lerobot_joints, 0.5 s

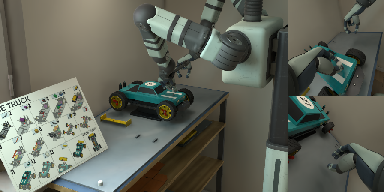R joints 141 17 1 136 7 32 -12, 431 -235 149, 0 0 -100, 100 -1 0, 23, tips 12 21 104, 20 57 105, 5 58 105, -9 34 55. L joints 117 18 37 124 -2 21 -25, 392 -40 148, -25 -43 -87, -86 51 0, 5, tips 13 -28 104, 13 -52 105, 5 -38 55, -8 -35 49. Torso joints 776. Base. Camera -383 1565 772, 47 -81 -35, -87 -49 -1
{"right_j1.pos": 141.2, "right_j2.pos": 17.0, "right_j3.pos": 1.4, "right_j4.pos": 135.6, "right_j5.pos": 6.8, "right_j6.pos": 31.9, "right_j7.pos": -12.2, "right_grip.pos": 29, "right_thumb_x.pos": 12.1, "right_thumb_y.pos": 21.4, "right_thumb_z.pos": 104.3, "right_index_x.pos": 19.8, "right_index_y.pos": 57.4, "right_index_z.pos": 105.3, "right_middle_x.pos": 5.2, "right_middle_y.pos": 57.6, "right_middle_z.pos": 105.0, "right_ring_x.pos": -8.7, "right_ring_y.pos": 34.0, "right_ring_z.pos": 55.0, "left_j1.pos": 117.3, "left_j2.pos": 17.8, "left_j3.pos": 36.6, "left_j4.pos": 123.9, "left_j5.pos": -1.9, "left_j6.pos": 20.8, "left_j7.pos": -24.7, "left_grip.pos": 6, "left_thumb_x.pos": 13.2, "left_thumb_y.pos": -27.6, "left_thumb_z.pos": 104.3, "left_index_x.pos": 13.2, "left_index_y.pos": -52.5, "left_index_z.pos": 105.4, "left_middle_x.pos": 5.5, "left_middle_y.pos": -37.6, "left_middle_z.pos": 54.5, "left_ring_x.pos": -8.3, "left_ring_y.pos": -35.3, "left_ring_z.pos": 48.8, "t1.pos": 776.0, "forward.pos": 0.0, "left.pos": 0.0, "turn_left.pos": 0.0}

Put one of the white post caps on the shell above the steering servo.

{"right_j1.pos": 141.2, "right_j2.pos": 17.0, "right_j3.pos": 1.4, "right_j4.pos": 135.6, "right_j5.pos": 6.8, "right_j6.pos": 31.9, "right_j7.pos": -12.2, "right_grip.pos": 30, "right_thumb_x.pos": 12.2, "right_thumb_y.pos": 21.5, "right_thumb_z.pos": 104.3, "right_index_x.pos": 19.8, "right_index_y.pos": 57.3, "right_index_z.pos": 105.3, "right_middle_x.pos": 5.2, "right_middle_y.pos": 58.2, "right_middle_z.pos": 105.1, "right_ring_x.pos": -8.7, "right_ring_y.pos": 33.6, "right_ring_z.pos": 54.5, "left_j1.pos": 115.1, "left_j2.pos": 17.8, "left_j3.pos": 36.0, "left_j4.pos": 123.2, "left_j5.pos": -3.4, "left_j6.pos": 21.8, "left_j7.pos": -26.7, "left_grip.pos": 0, "left_thumb_x.pos": 13.3, "left_thumb_y.pos": -32.6, "left_thumb_z.pos": 103.3, "left_index_x.pos": 13.3, "left_index_y.pos": -46.4, "left_index_z.pos": 103.2, "left_middle_x.pos": 5.4, "left_middle_y.pos": -37.0, "left_middle_z.pos": 55.2, "left_ring_x.pos": -8.3, "left_ring_y.pos": -35.4, "left_ring_z.pos": 48.7, "t1.pos": 776.0, "forward.pos": 0.0, "left.pos": 0.0, "turn_left.pos": 0.0}
